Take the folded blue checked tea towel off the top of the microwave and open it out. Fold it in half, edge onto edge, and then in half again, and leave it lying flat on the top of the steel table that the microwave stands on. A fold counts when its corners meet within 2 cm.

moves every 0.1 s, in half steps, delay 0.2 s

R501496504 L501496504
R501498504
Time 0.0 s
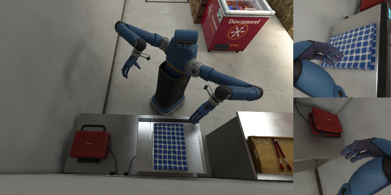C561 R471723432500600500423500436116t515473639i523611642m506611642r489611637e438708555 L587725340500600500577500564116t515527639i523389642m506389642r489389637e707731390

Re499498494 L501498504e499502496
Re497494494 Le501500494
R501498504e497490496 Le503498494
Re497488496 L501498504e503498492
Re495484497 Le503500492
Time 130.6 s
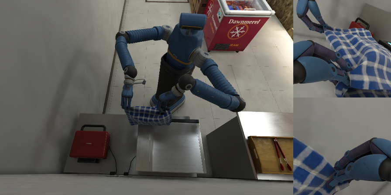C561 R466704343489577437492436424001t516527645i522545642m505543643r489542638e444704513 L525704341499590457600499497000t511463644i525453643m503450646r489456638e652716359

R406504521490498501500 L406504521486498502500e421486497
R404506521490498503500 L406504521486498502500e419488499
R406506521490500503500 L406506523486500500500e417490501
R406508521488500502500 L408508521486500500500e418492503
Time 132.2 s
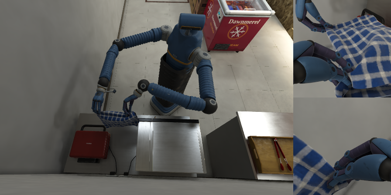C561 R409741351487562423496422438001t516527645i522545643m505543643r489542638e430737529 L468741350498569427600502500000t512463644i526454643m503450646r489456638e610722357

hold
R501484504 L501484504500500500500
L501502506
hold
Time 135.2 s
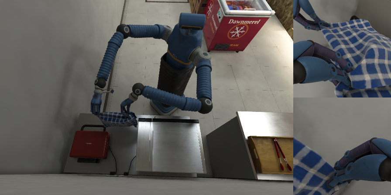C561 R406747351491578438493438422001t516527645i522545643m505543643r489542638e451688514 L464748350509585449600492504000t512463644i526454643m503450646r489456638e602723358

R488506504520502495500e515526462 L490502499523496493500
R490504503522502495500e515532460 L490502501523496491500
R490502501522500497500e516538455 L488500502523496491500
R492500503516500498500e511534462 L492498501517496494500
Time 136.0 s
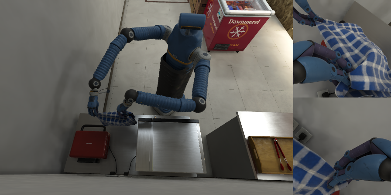C561 R402750351495591460491460409001t516527645i522545643m505543643r489542638e460688502 L461750350521595476598480505000t512463644i526454643m503450646r489456638e592723361

R499498504
hold
hold
hold
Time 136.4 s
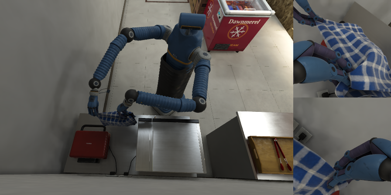C561 R402750351495591460491459409001t516527645i522545643m505543643r489542638e460688502 L461750350520595477598480505000t512462644i526454643m503450646r489456638e592724361

Le501478504
Le505450507
Le503442510
Le502444512
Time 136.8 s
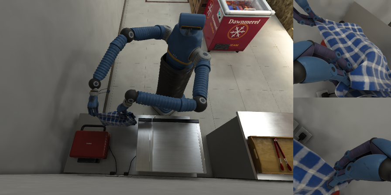C561 R402750351495591460491459409001t516527645i522545642m505543643r489542638e460688502 L461750350521595477598480505000t512462644i526454643m503450646r489456638e592721361

Le500442514
Le498442516
Le496442519
Le495444521
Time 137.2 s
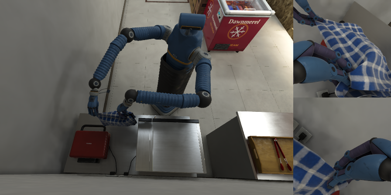C561 R402750351495591460491459409001t516527645i522545642m505543643r489542638e460688502 L461750350521595477598480505000t512462644i526454643m503450646r489456638e595708363

Le491448521
Le489444526
Le486444528
Le484448528
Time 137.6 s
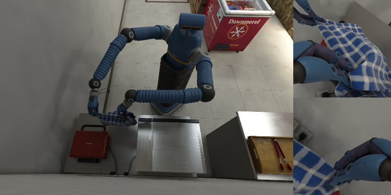C561 R402750351495591460491459409001t516527645i522545642m505543643r489542638e460688502 L461750350521595477598480505000t512462644i526454643m503450646r489456638e596694368

Le480450531
Le481462527
hold
hold
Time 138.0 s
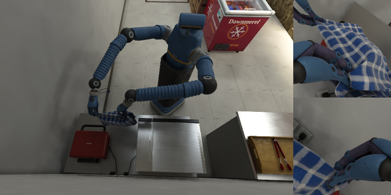C561 R402750351495591460491459409001t516527645i522545642m505543643r489542638e460688502 L461750350521595477598480505000t512462644i526454643m503450646r489456638e595681374

hold
hold
hold
hold
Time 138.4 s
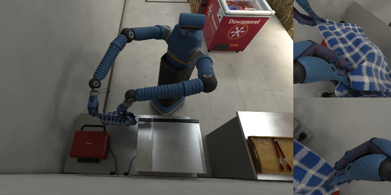C561 R402750351495591460491459409001t516527645i522545642m505543643r489542638e460688502 L461750350520595477598480505000t512462644i526454643m503450646r489456638e594678376

hold
L501496504
hold
hold
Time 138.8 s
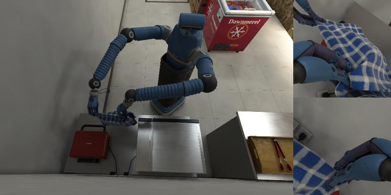C561 R402750351495591460491459409001t516527645i522545642m505543643r489542638e460688502 L461750350520595477598480505000t512462644i526454643m503450646r489456638e594678376

hold
hold
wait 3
R506508503496506501500 L505512489510504499500
R512522500492512501500 L506530473520510495500
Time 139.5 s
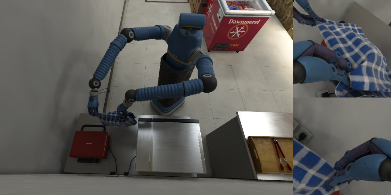C561 R402750351495591460491459409001t516527645i522545642m505543643r489542638e460688502 L461750350520595477598480505000t512462644i526454643m503450646r489456638e594678376

R514534496490514503500e501510492 L509546460525514495500
R513538494490514503500e501514490 L507550459527516494500
R516538496490516503500 L508550456529516492500
R514536500490516501500 L508548458529514492500
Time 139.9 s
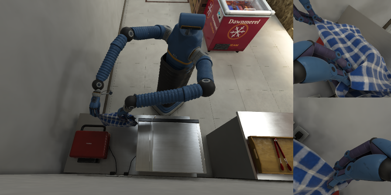C561 R404755351491589456485455412001t516527645i522545643m505543643r489542638e459687503 L462756345522597487597478496000t511462644i526454643m503450646r489456638e593688371

R512530502490514501500 L506542467525512495500e455572492
R511524505492512501500 L505532475520510495500
R507510505 L505516489510506497500
hold
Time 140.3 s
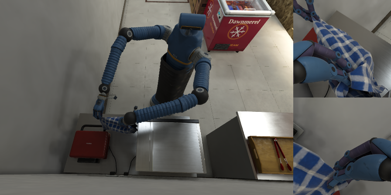C561 R406763349484586451477449417001t516527645i522545643m505543643r489542638e456690506 L463767336526596505595476481000t511462644i526454643m503450646r489456638e587703367

hold
R503496504
hold
hold
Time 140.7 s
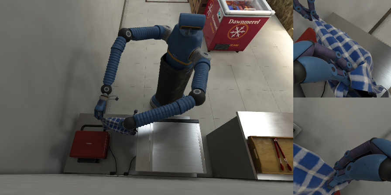C561 R407765349483585450474448419001t516527645i522545643m505543643r489542638e455691506 L464770335527596509594475477000t511462644i526454643m503450646r489456638e586707367

hold
hold
hold
hold
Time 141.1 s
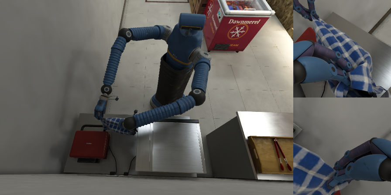C561 R407765348483585451474448419001t516527645i522545643m505543643r489542638e455691506 L464770334527596509594475477000t511462644i526454643m503450646r489456638e585707367

hold
R499496504
hold
L501496504500502500500
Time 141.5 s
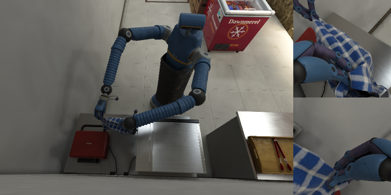C561 R407765349483585450474448419001t516527645i522545643m505543643r489542638e455691506 L464770335527596508594475477000t511462644i526454643m503450646r489456638e585707367

hold
L503496504500500500500
hold
hold
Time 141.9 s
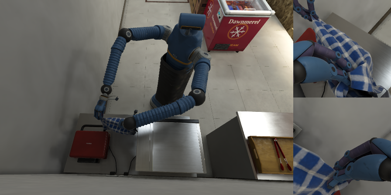C561 R407765348483585451474448419001t516527645i522545643m505543643r489542638e455692506 L464770335527596508594475477000t511462644i526454643m503450646r489456638e585707367

hold
hold
hold
R505496525498508500500e489504512 L499496510500508500500
R509496549498516500500e478494533 L498496518500516500500
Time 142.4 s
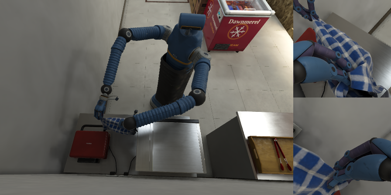C561 R407765348483585451474448419001t516527645i522545643m505543643r489542638e455691506 L464770334527596509594475477000t511462644i526454643m503450646r489456638e585707367

R509496563500520500500e470496544 L497496525500520500500
R512504561500520500500e465512543 L498502527500520500500
R510522547500516500500e458542534 L499520520498516500500
R506544529502508500500e456572520 L500544512500510498500
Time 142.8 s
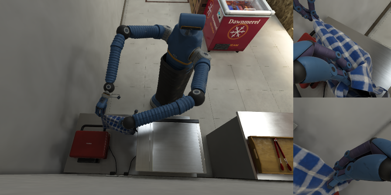C561 R408765355479585451469447421001t516527645i522545643m505543643r489542638e450689515 L463770336527596507592476470000t511462644i526454643m503450646r489456638e584708367

R502558514502504500500e457592512 L501556504
R501560504e468588500 L500558502
R500552502e481570493 L502550502
R501540506e491548491 L504542503
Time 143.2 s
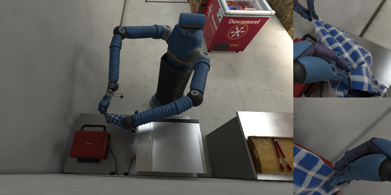C561 R410774363474585454461448424001t515527645i522545643m505543643r489542638e440701523 L463779339529596504589475461000t511462644i526454643m503450646r489456638e583712366

R503522508 L505522505
hold
hold
hold
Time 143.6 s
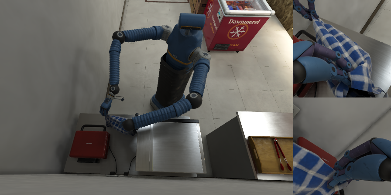C561 R410783363474585454461447425001t515527645i522545643m505543643r489542638e437710523 L463788339529596504589475461000t511462644i526454643m503450646r489456638e583716365

R498498502
L500496502
hold
hold
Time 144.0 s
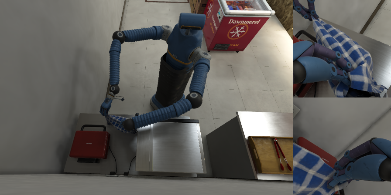C561 R410783363474585454461447425001t515527645i522545643m505543643r489542638e437710523 L463788339529596504589475461000t511462644i526454643m503450646r489456638e583716365

hold
hold
hold
hold
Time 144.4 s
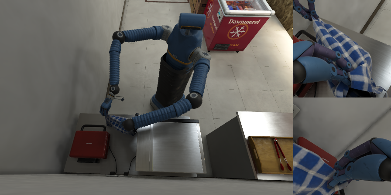C561 R410784363474585454461447425001t515527645i522545643m505543643r489542638e437710523 L463788339529596504589475461000t511462644i526454643m503450646r489456638e583716365

hold
hold
hold
hold
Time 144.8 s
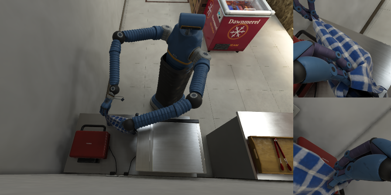C561 R410784363474585454461447425001t515527645i522545643m505543643r489542638e437710523 L463788339529596504589475461000t511462644i526454643m503450646r489456638e583716365

hold
hold
hold
hold
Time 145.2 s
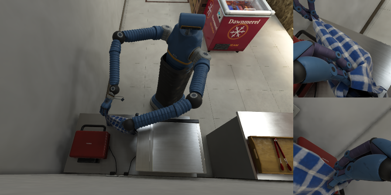C561 R410784363474585454461447425001t515527645i522545643m505543643r489542638e437710523 L463788339529596504589475461000t511462644i526454643m503450646r489456638e583716365

hold
hold
hold
R496498488496496501500 L499498496498496500500
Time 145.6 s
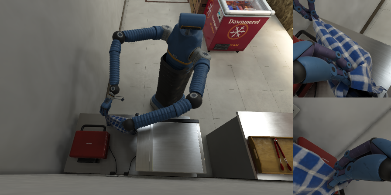C561 R410784363474585454461447425001t515527645i522545643m505543643r489542638e437710523 L463788339529596504589475461000t511462644i526454643m503450646r489456638e583716365

R492502471494490503500e501552476 L500502486498490500500
R489504461494488503500e500570472 L499504480500488500500
R488504459492488503500e502574469 L497504480500488500500
R488502459490488503500e504578471 L498504482500488500500
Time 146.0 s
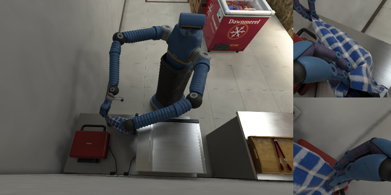C561 R409784359475584452464446424001t515527645i522545643m505543643r489542638e437714521 L463788338528596504590475464000t511462644i526454643m503450646r489456638e583716365

R489500461490488503500e509572464 L500502482500488500500
R489502465492488503500e513568464 L500502486498490500500
R492500469492490503500e516560466 L500500488498490500500
R494498485494494503500e512538472 L501496492
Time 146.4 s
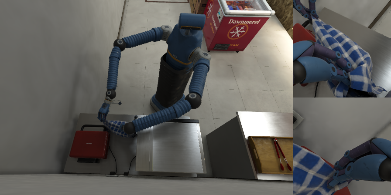C561 R407786350478581446472441424001t515527645i522545643m505543643r489542638e437728517 L462791333528596508593475472000t511462644i526454643m503450646r489456638e582718365

Re508522483
hold
hold
hold
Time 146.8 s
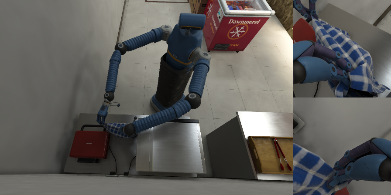C561 R405786345479579442477439424001t516527645i522545643m505543643r489542638e438735514 L462791330527596508594475477000t511462644i526454643m503450646r489456638e581718366

hold
R500496502
L503496504
hold
